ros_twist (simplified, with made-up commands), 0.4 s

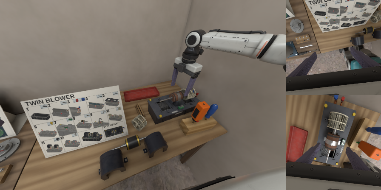R 527 -339 215, 0 1 -100, -97 -23 0, 97. L 329 320 388, 0 0 -100, 0 -100 0, 128. Base. Camera 151 -21 562, 72 -19 -67, -25 -97 0

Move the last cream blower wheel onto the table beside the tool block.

right_twist: {linear: {x: 0.041, y: -0.194, z: 0.023}, angular: {x: -0.01, y: -0.01, z: -0.25}}
right_gripper: {position: 0.100}
left_twist: {linear: {x: 0.000, y: 0.000, z: 0.000}, angular: {x: 0.00, y: 0.00, z: 0.00}}
left_gripper: {position: 0.128}
cmd_vel: {linear: {x: 0.000, y: 0.000}, angular: {z: 0.000}}
